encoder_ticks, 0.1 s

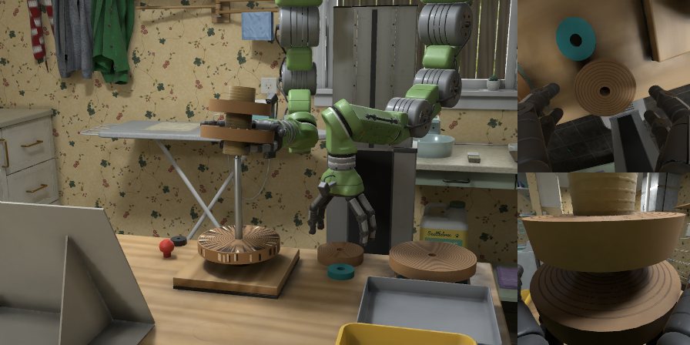R joints -11 -25 48 84 97 38 -32, 642 -219 1156, 94 -34 10, -34 -94 0, 126, tips 18 -99 131, 18 103 128, -18 33 150, -18 -31 150. L joints -26 11 47 45 133 131 -134, 526 -19 927, -3 1 -100, -38 -92 0, 112, tips 19 64 147, 18 -64 147, -18 -64 147, -18 64 147. Torso joints 787. Base. Camera 1856 139 1391, -94 -25 -24, -25 97 -2
1920,1765,2594,3000,3148,2478,1679,126,18,-99,131,18,103,128,-18,33,150,-18,-31,150,1754,2176,2578,2557,3556,3540,521,112,19,64,147,18,-64,147,-18,-64,147,-18,64,147,787,0,0,2048

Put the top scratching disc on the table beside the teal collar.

1917,1749,2633,3000,3188,2493,1627,126,18,-99,131,18,103,128,-18,22,149,-18,-20,148,1758,2111,2596,2643,3580,3521,595,100,19,55,147,18,-57,147,-18,-57,147,-18,56,147,787,0,0,2048
